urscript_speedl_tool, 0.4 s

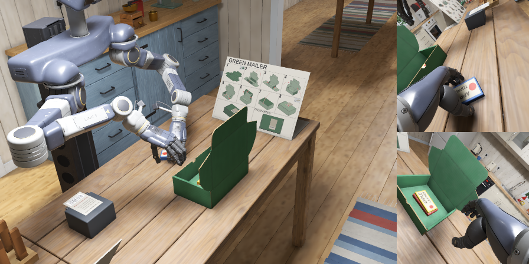R -138 765 1138, 14 99 -3, 97 -14 -20, 68, tips 15 5 124, 21 88 125, 4 88 125, -12 89 122, -28 91 109. L -167 942 1443, -16 99 -4, 4 5 100, 73, tips 15 -3 125, 21 -91 126, 4 -91 125, -12 -91 122, -27 -93 108. Base. Camera 959, -3 50 86, 100 6 0

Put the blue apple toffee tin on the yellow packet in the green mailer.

speedl(in_tool([0.000, 0.000, 0.000, 0.00, 0.00, 0.00]), a=5) # right
rq_move(74) # right
set_thumb([0.000, 0.000, 0.000]) # right
set_index([0.000, 0.000, 0.000]) # right
set_middle([0.000, 0.000, 0.000]) # right
set_ring([0.000, 0.000, 0.000]) # right
set_little([0.000, 0.000, 0.000]) # right
speedl(in_tool([-0.001, 0.001, 0.000, 0.00, 0.00, 0.00]), a=5) # left
rq_move(79) # left
set_thumb([0.001, -0.008, 0.000]) # left
set_index([0.002, 0.006, 0.000]) # left
set_middle([0.000, 0.012, 0.000]) # left
set_ring([0.000, 0.009, 0.000]) # left
set_little([0.000, 0.012, 0.002]) # left
set_base([0.000, 0.000, 0.000])
